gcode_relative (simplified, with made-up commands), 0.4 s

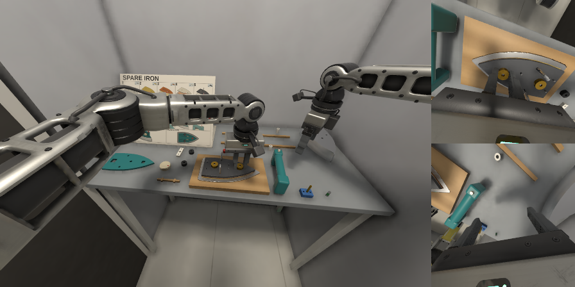R 538 -265 112, 0 1 -100, 76 -65 0, 99. L 477 -45 48, -1 1 -100, -7 100 1, 22. Base. Camera 126 8 410, 79 7 -61, 9 -100 0

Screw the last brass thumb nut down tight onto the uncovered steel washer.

T2 G91 G1 X0.0 Y0.0 Z0.3 A0.0 B0.0 C-47.0 S18.7
